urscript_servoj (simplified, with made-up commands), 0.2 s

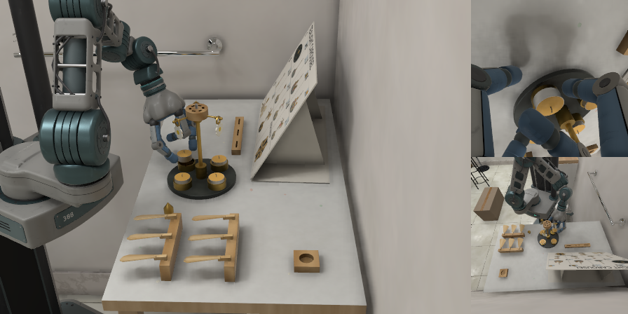R joints -2 -114 22 118 36 48 94, 241 315 52, 45 -3 -89, 89 -7 45, 16, tips 0 -58 158, 35 0 158, 0 -23 110, -35 0 158. Torso joints 578. Base. Camera 1058 -693 803, -47 72 -52, 85 53 -3
servoj([-0.0289, -1.9841, 0.3753, 2.0664, 0.6303, 0.8423, 1.6470])
rq_move(230)
set_thumb([0.000, -0.058, 0.158])
set_index([0.035, 0.000, 0.158])
set_middle([0.000, -0.023, 0.110])
set_ring([-0.035, 0.000, 0.158])
set_torso([0.578])
set_base([0.000, 0.000, 0.0000])

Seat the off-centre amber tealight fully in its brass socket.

servoj([-0.0241, -1.9827, 0.3771, 2.0706, 0.6261, 0.8330, 1.6468])
set_index([0.034, 0.000, 0.158])
set_middle([0.000, -0.023, 0.109])
set_base([0.000, 0.000, -0.0001])
